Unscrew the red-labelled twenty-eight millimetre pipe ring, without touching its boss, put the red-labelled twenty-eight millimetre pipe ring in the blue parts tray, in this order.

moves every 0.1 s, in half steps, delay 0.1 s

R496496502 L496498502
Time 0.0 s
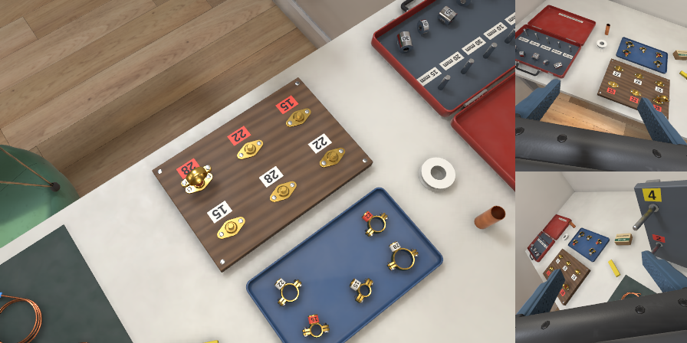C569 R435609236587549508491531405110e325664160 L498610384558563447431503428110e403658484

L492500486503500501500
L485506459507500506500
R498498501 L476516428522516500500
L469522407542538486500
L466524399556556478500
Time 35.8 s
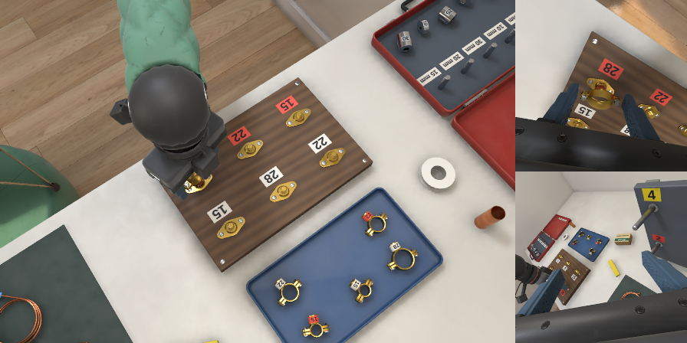C569 R435609236587549508491531405110e325663160 L475669314500600500562500578063e439619435

hold
hold
L498498501
hold
hold
L499498503500492500500
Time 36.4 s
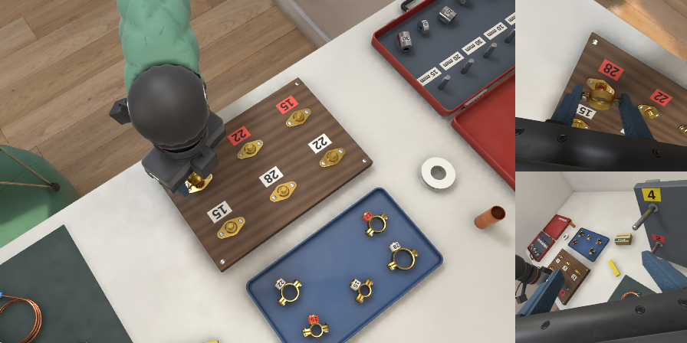C569 R435609236587549508491531405110e326663160 L475669314500600500562500578052e439619435

L499498503500454500500
L499498503500412500500
L499498503500388500500
L501498502500382500500
L499498503500384500500
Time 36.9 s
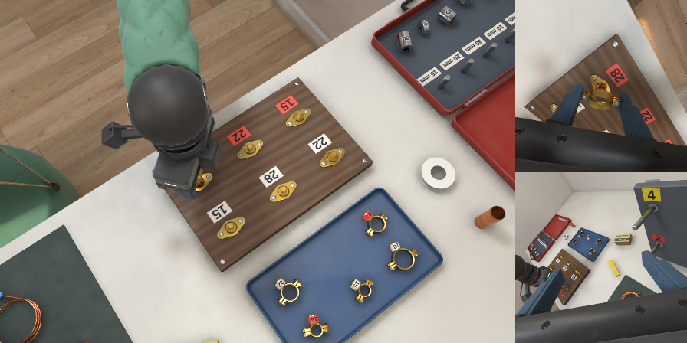C569 R435609236587549508491531405110e326663160 L475668314500600500505500600052e439621435

L500498504500382500500e500524489
L500498504500382500500
L500498504500382500500
L500498504500382500500
L500498504500384500500
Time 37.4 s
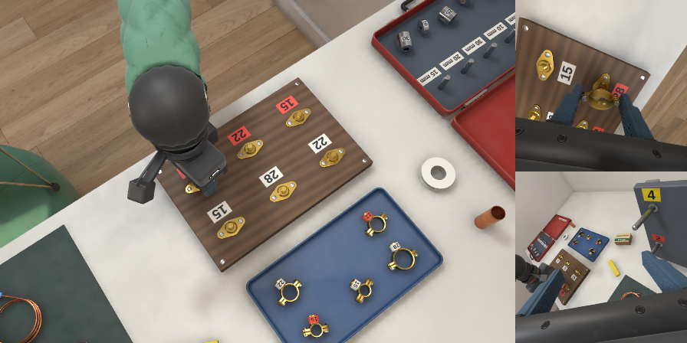C569 R435609236587549508491531405110e325663160 L475668313500600500422500563052e438625434

L498498505502382499500
L498498505502380499500
L498498505500384500500
L498498505500386500500
L496498506500394500500
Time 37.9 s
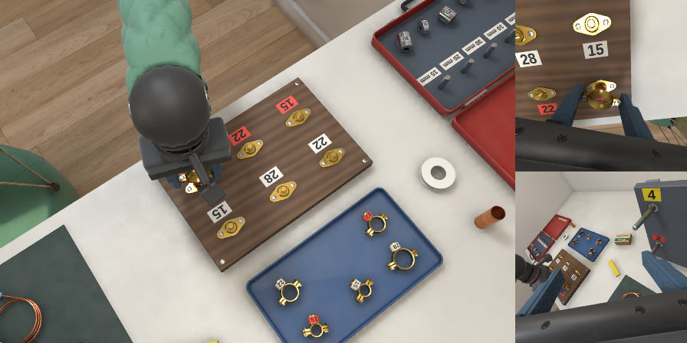C569 R435610236587549508491531405110e326663160 L476668313500600499411500455052e438629434

L496498506500408500511
L496498506501444502500
hold
hold
hold
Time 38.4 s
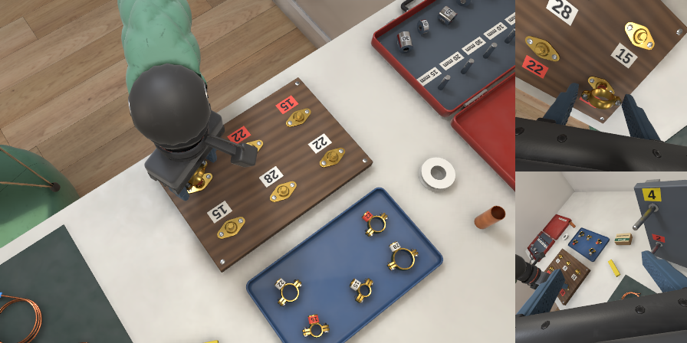C569 R435609236587549508491531405110e325663160 L475668314500600500446500416063e437631433

hold
L498496501
hold
hold
L498496501
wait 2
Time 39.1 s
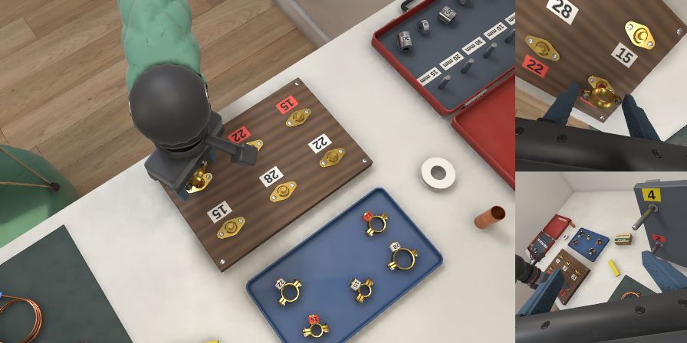C569 R435609236587549508491531405110e325663160 L475668314500600500446500416063e437631433

hold
L497496503499546498500
L497496503499592498500
L499496503500612500500
L498496501500614500500
L498498501500616500500
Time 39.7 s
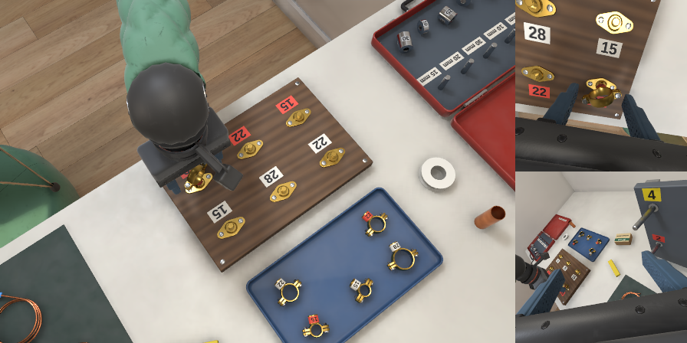C569 R435609236587549508491531405110e325663160 L475668314500600500407500463063e438627434

L498496501500614500500
L498496501500616500500
L498498501500616500500
L497498503500618500500
L499496503500616500500
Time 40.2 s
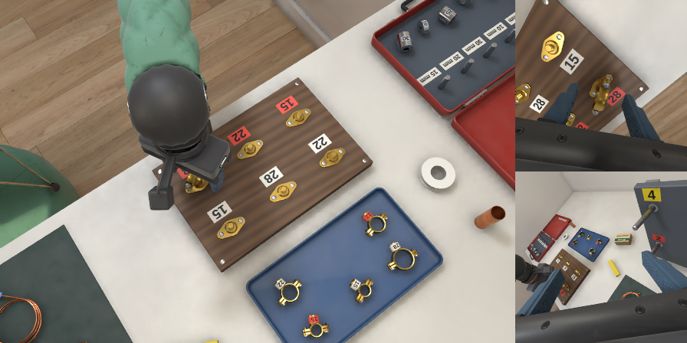C569 R435609236587549508491531405110e325663160 L475668314500600500421500561063e438623434

L498496501500618500500
L498496501500616500500
L496496502500616500500
L499496503500614500500
L498498501500596500500
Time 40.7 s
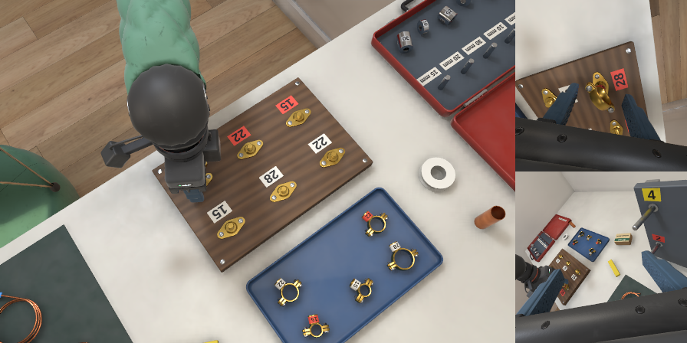C569 R435609236587549508491531405110e325663160 L475668314500600500503500600063e439620435

L499498503500576500500
L496496502500542500500
hold
hold
L499498503500500500481
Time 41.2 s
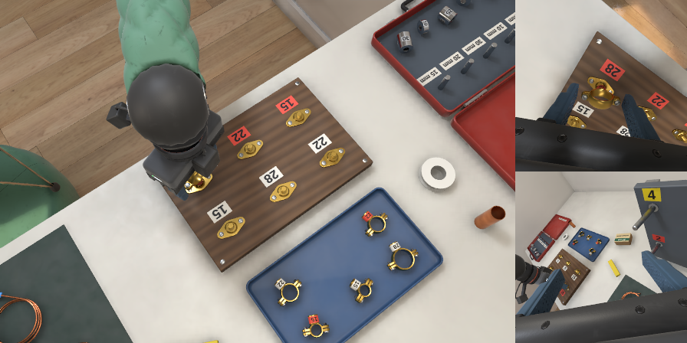C569 R435609236587549508491531405110e325663160 L475668314500600500556500583063e439619435

hold
hold
hold
L498498501500492500500
L498498501500452500500e501518491
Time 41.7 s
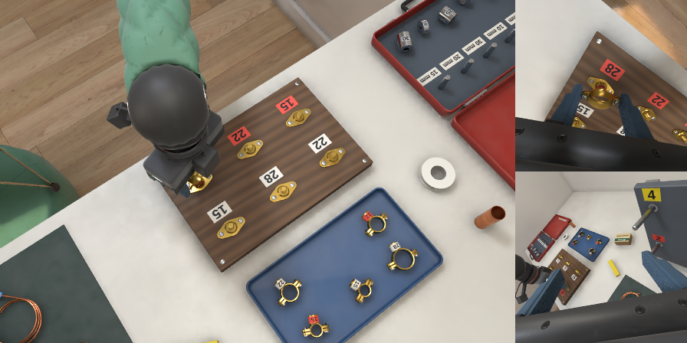C569 R435609236587549508491531405110e325663160 L475668314500600500556500583052e439619435

L498496501500412500500
L499496503500390500500
L499496503500384500500
L499496503499382498500
L499496503499386498500
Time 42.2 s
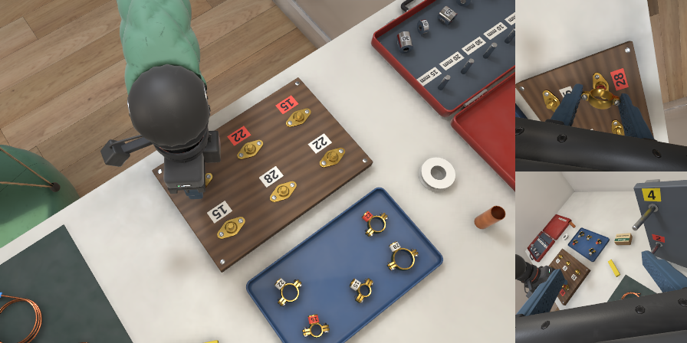C569 R435609236587549508491531405110e325663160 L475668314500600500485500599052e439622434

L499496503500386500500
L497496503500384500500
L497496503499386498500
L497496503500384500500
L497496503500384500500
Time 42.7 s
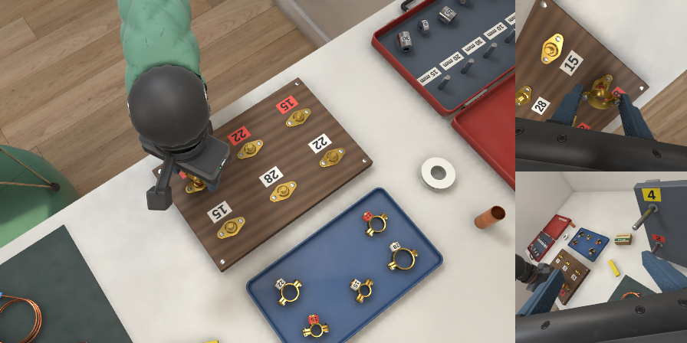C569 R435610236587549508491531405110e325663160 L475668313500600500407500538052e438625434

L497496503500384500500
L497496503500384500500
L497496503500388500500
L497496503500402500500
L495496504500426500511
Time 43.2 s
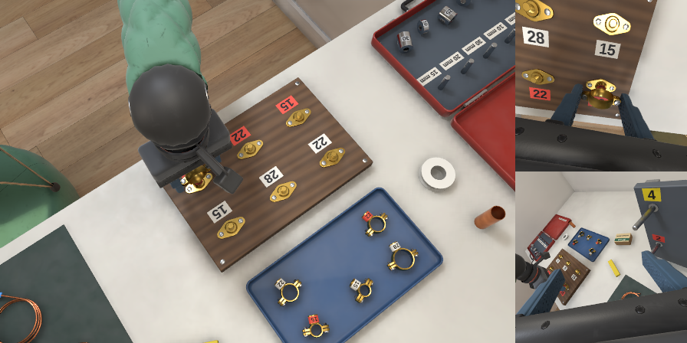C569 R435609236587549508491531405110e326663160 L476668313500600500420500439052e438629433

L495498504500458500500
hold
L497496503
hold
hold
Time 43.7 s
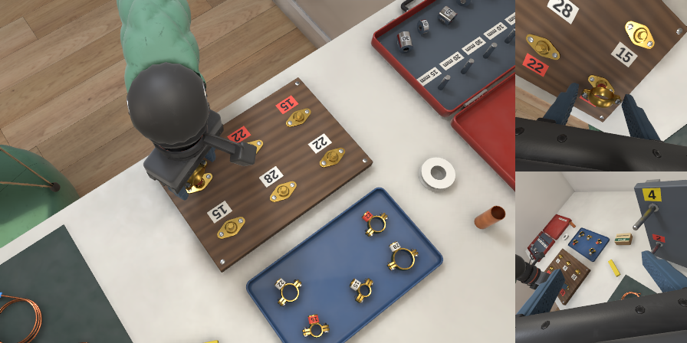C569 R435609236587549508491531405110e325663160 L475668314500600500446500416063e437630433

hold
hold
hold
L498498501500546500500
L498498501500592500500
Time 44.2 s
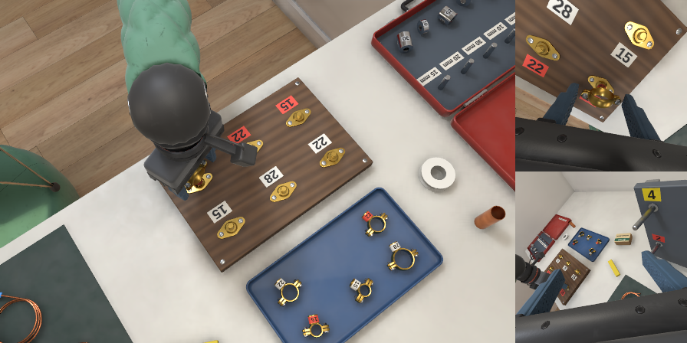C569 R435609236587549508491531405110e325663160 L475668314500600500444500417063e438630433

L499496503499614498500
L497496503499616498500e502494495
L496496502500614500500
L498496501500614500500
L498496501500616500500
